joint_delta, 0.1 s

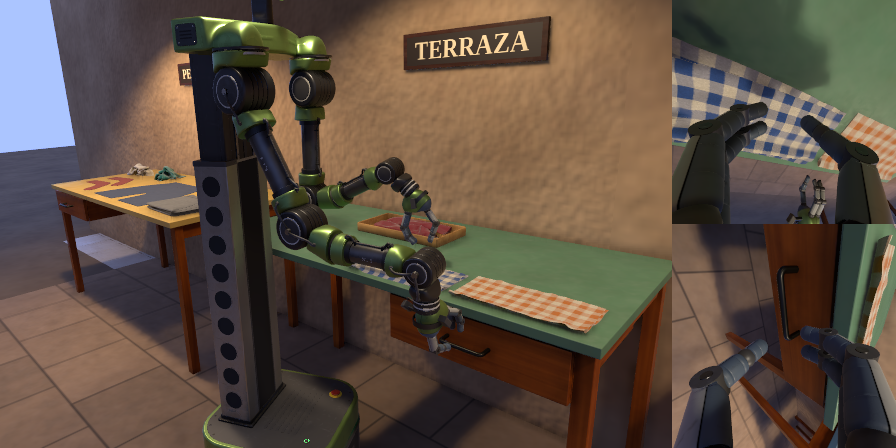R joints 16 21 68 5 -88 -81, 619 -262 768, 30 64 -70, 30 64 71, 36, tips 0 -27 145, 12 26 147, -12 26 146. L joints -17 -9 126 -8 -68 -165, 474 113 893, 16 -8 -98, 99 -5 16, 36, tips 0 27 146, 12 -26 146, -12 -26 146. Torso joints 618. Base. Camera 761 -1368 1355, -35 90 -26, 94 35 -4

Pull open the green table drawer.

R482498480500523511499t500499500i500500500m500501500 L500500500500500500501t500501500i500499500m500500500 B500500500
